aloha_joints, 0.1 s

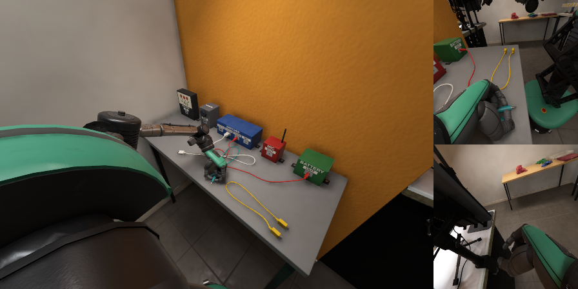R joints 38 22 -10 95 -20 -97 123, 610 -403 240, 77 -13 -63, -28 -95 -15, 10, tips 15 29 124, 15 65 125, 7 44 74, -10 40 66, -21 39 60. L joints 59 65 -85 65 134 -78 -76, 369 368 0, -46 -17 -87, -36 93 1, 3, tips 19 -31 106, 19 -54 108, 6 -44 74, -10 -40 66, -21 -39 59. Torso joints 325. Base. Head 43 38. Camera 85 58 552, 55 54 -64, 69 -73 -4
[1.024, 1.139, -1.485, 1.139, 2.334, -1.356, -1.328, 0.03, 0.019, -0.031, 0.106, 0.019, -0.054, 0.108, 0.006, -0.044, 0.074, -0.010, -0.040, 0.066, -0.021, -0.039, 0.059, 0.655, 0.392, -0.181, 1.663, -0.353, -1.690, 2.141, 0.10, 0.015, 0.029, 0.124, 0.015, 0.065, 0.125, 0.007, 0.044, 0.074, -0.010, 0.040, 0.066, -0.021, 0.039, 0.060, 0.325, 0.000, 0.000, 0.000, 0.756, 0.655]

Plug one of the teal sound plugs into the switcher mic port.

[1.015, 1.131, -1.486, 1.120, 2.343, -1.361, -1.342, 0.00, 0.018, -0.035, 0.105, 0.020, -0.051, 0.106, 0.006, -0.044, 0.072, -0.010, -0.040, 0.065, -0.021, -0.040, 0.059, 0.658, 0.391, -0.184, 1.660, -0.355, -1.691, 2.141, 0.11, 0.016, 0.029, 0.124, 0.015, 0.064, 0.125, 0.007, 0.044, 0.074, -0.010, 0.040, 0.066, -0.021, 0.039, 0.060, 0.325, 0.000, 0.000, 0.000, 0.755, 0.655]
